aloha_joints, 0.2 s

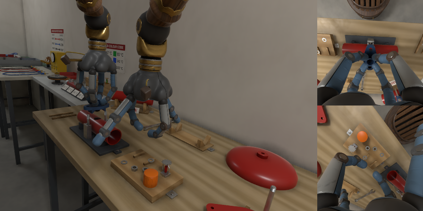R joints 46 72 -131 101 59 -56 -19, 539 -220 1002, 0 0 -100, 0 100 0, 30, tips 0 -25 163, 146 0 158, 0 25 163, -140 0 163. L joints -73 72 126 100 -62 -60 -82, 528 45 1034, 0 0 -100, -74 67 0, 22, tips 0 21 178, 21 0 178, 0 -21 177, -21 0 177. Torso joints 721. Base. Camera 199 -593 1238, 69 67 -29, 71 -69 9
[-1.278, 1.258, 2.196, 1.749, -1.091, -1.055, -1.438, 0.11, 0.000, 0.021, 0.178, 0.021, 0.000, 0.178, 0.000, -0.021, 0.177, -0.021, 0.000, 0.177, 0.800, 1.258, -2.290, 1.759, 1.031, -0.980, -0.323, 0.15, 0.000, -0.025, 0.163, 0.146, 0.000, 0.158, 0.000, 0.025, 0.163, -0.140, 0.000, 0.163, 0.721, 0.000, 0.000, 0.000]

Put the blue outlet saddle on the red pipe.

[-1.277, 1.251, 2.198, 1.740, -1.086, -1.052, -1.435, 0.04, 0.000, 0.009, 0.171, 0.001, 0.000, 0.166, 0.001, -0.001, 0.166, -0.002, 0.000, 0.166, 0.800, 1.257, -2.290, 1.759, 1.031, -0.980, -0.323, 0.15, 0.000, -0.025, 0.163, 0.146, 0.000, 0.158, 0.000, 0.025, 0.162, -0.146, 0.000, 0.157, 0.721, 0.000, 0.000, 0.000]
